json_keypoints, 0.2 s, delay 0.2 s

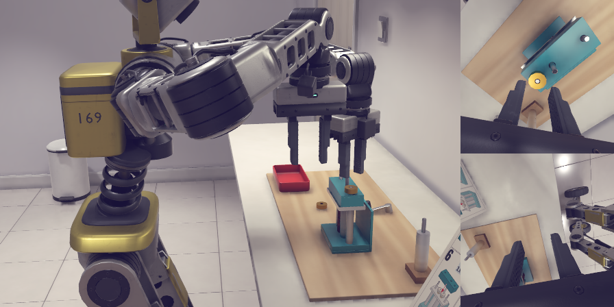R 317 -266 293, 0 0 -100, -100 0 0, 37. L 449 -55 193, 0 0 -100, 84 55 0, 32. Base. Camera 140 -1178 581, 5 96 -29, 100 -6 -3
{"right": {"points": [316.8, -265.3, 413.3, 345.5, -265.9, 293.4, 288.6, -265.8, 293.3]}, "left": {"points": [448.5, -54.7, 313.1, 470.3, -40.4, 193.1, 426.7, -68.9, 193.1]}, "base": [0.0, 0.0, 0.000]}

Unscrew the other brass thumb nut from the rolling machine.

{"right": {"points": [316.8, -265.5, 413.3, 345.5, -266.0, 293.4, 288.5, -265.9, 293.3]}, "left": {"points": [448.7, -54.7, 311.4, 470.5, -40.4, 191.4, 426.9, -68.8, 191.4]}}
